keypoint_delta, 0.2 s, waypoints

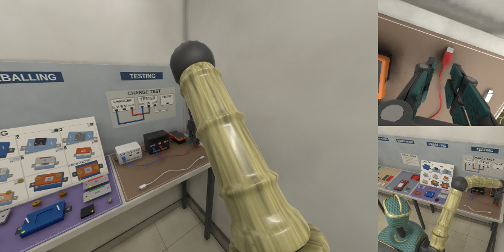R 37 426 823, 0 100 0, 61 0 -79, 27. Base. Camera 475, 0 36 93, 100 0 0

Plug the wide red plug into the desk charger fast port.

R506529499 B500500500
